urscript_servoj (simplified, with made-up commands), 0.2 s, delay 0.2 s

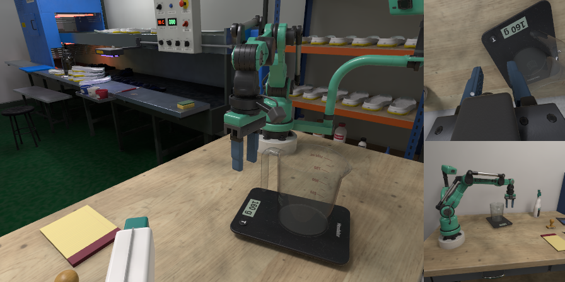R joints -6 40 94 0 90 112, 425 44 164, 0 0 -100, -96 28 0, 33. Camera 847 190 396, -82 -41 -40, -44 90 -3
servoj([-0.1025, 0.6917, 1.6479, 0.0012, 1.5690, 1.9594])
rq_move(144)

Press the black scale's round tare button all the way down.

servoj([-0.1016, 0.8170, 1.9948, 0.0011, 1.5688, 1.9584])
rq_move(254)
